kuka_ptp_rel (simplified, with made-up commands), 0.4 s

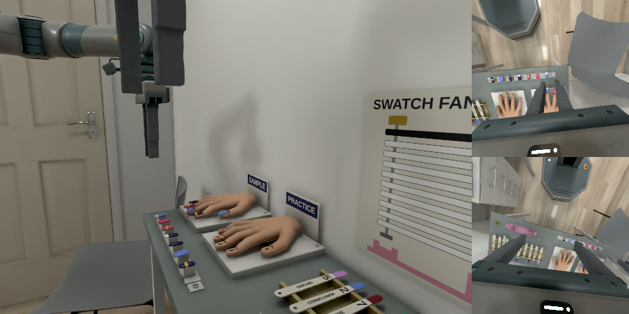R joints 116 30 -100 113 -68 85 -100, 513 -102 322, 0 0 -100, 0 100 0, 128. L joints 99 45 -101 100 -85 85 -130, 620 267 187, -1 0 -100, 8 100 0, 24. Torso joints 720. Camera 426 -408 288, 54 83 -17, 84 -55 0

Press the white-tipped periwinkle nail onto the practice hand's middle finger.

R: PTP_REL {A1 0.10, A2 0.07, A3 0.07, A4 0.09, A5 0.10, A6 0.07, A7 0.03}
L: PTP_REL {A1 -5.87, A2 -3.12, A3 -3.20, A4 -2.91, A5 -5.06, A6 -6.32, A7 -1.05}
SET_torso({t1 -0.9})
